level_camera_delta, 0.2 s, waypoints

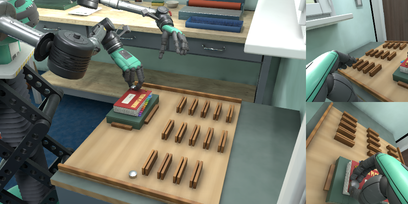R -72 497 943, 4 100 -1, 81 -4 -58, 13, tips 16 33 124, 24 59 125, 6 63 125, -10 43 56, -22 42 51. L 64 443 1107, -11 78 -61, -59 45 67, 96, tips 15 12 123, 21 -106 124, 4 -106 125, -13 -107 122, -28 -104 102. Base. Camera 580, 0 52 86, 100 0 0

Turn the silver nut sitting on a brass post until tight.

R499500500498531501487t503512496i499494498m500493497r500500500l500500500 L500500500 B500500500
